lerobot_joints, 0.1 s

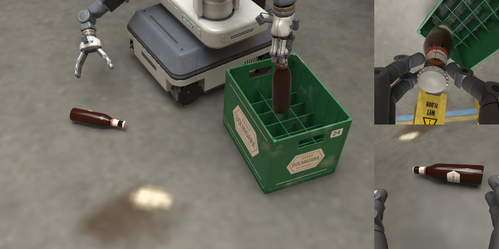R joints 7 60 58 70 -66 -9, 531 -18 163, 29 83 -47, 88 -43 -21, 126, tips 0 -75 146, 12 74 147, -12 74 147. L joints 75 119 170 -5 -111 -50, 170 709 561, -5 15 -99, -89 -46 -3, 25, tips 0 21 145, 12 -23 147, -12 -19 145. Torso joints 11. Camera 987 1528 1436, -35 -60 -72, -86 52 -1
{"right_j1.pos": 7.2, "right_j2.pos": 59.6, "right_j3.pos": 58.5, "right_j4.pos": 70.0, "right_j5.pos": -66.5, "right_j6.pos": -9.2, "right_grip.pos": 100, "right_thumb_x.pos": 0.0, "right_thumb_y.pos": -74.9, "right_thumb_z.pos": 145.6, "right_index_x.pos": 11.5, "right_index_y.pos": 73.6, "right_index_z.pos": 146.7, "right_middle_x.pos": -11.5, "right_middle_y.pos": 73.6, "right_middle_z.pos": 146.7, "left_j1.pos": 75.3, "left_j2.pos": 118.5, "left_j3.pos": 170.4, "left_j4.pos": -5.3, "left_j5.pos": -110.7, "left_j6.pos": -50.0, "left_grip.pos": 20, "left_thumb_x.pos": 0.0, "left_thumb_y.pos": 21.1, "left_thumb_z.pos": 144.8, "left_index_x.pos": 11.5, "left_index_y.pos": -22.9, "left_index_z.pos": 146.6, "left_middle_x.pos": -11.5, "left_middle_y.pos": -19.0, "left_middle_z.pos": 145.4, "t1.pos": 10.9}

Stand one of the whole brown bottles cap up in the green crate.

{"right_j1.pos": 7.2, "right_j2.pos": 59.6, "right_j3.pos": 58.5, "right_j4.pos": 70.0, "right_j5.pos": -66.5, "right_j6.pos": -9.2, "right_grip.pos": 100, "right_thumb_x.pos": 0.0, "right_thumb_y.pos": -74.9, "right_thumb_z.pos": 145.6, "right_index_x.pos": 11.5, "right_index_y.pos": 73.6, "right_index_z.pos": 146.8, "right_middle_x.pos": -11.5, "right_middle_y.pos": 73.6, "right_middle_z.pos": 146.8, "left_j1.pos": 80.1, "left_j2.pos": 115.4, "left_j3.pos": 158.5, "left_j4.pos": -5.0, "left_j5.pos": -110.2, "left_j6.pos": -56.2, "left_grip.pos": 8, "left_thumb_x.pos": 0.0, "left_thumb_y.pos": 0.9, "left_thumb_z.pos": 136.9, "left_index_x.pos": 11.5, "left_index_y.pos": -0.7, "left_index_z.pos": 138.4, "left_middle_x.pos": -11.5, "left_middle_y.pos": -11.6, "left_middle_z.pos": 143.1, "t1.pos": 11.1}
